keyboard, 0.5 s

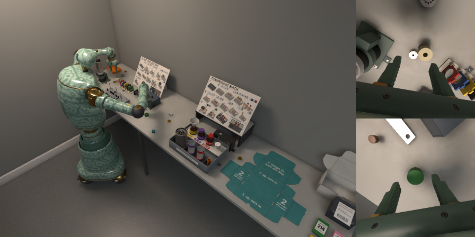R -272 1143 1443, 0 100 0, 95 0 31, 59. L -666 1078 2006, 0 100 0, 93 0 -37, 53. Base. Camera 2008, 0 65 76, 100 0 0

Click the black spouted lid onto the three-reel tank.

L> a87 f12 w94
